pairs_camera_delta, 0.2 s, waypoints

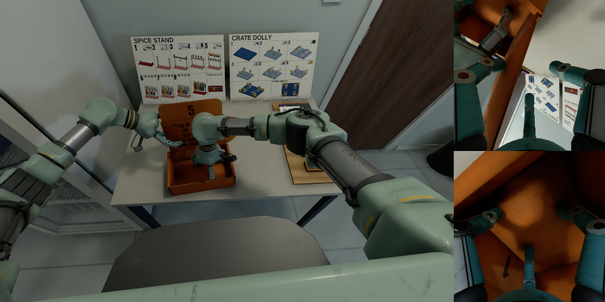R -65 68 774, -1 58 81, -76 52 -38, 88, tips 0 -52 146, 48 26 145, -42 24 145. L -184 -66 732, 73 20 65, -68 14 72, 71, tips 0 42 144, 41 -24 144, -36 -21 144. Base. Head -6 54. Camera 683, 0 -59 -81

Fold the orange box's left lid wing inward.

R: position x=+3 y=+13 z=+14 rotation rx=+0.6 ry=+0.4 rz=+0.1 grip=-15 thumb thumb_x=+0 thumb_y=+2 thumb_z=+0 index index_x=-5 index_y=-1 index_z=+2 middle middle_x=+0 middle_y=+1 middle_z=+1 | L: position x=-3 y=+2 z=+0 rotation rx=+0.0 ry=-0.3 rz=-0.3 grip=-3 thumb thumb_x=+0 thumb_y=+0 thumb_z=+0 index index_x=-5 index_y=+0 index_z=+0 middle middle_x=-1 middle_y=-1 middle_z=+0 | base forward=+0 left=+0 turn_left=+0.0
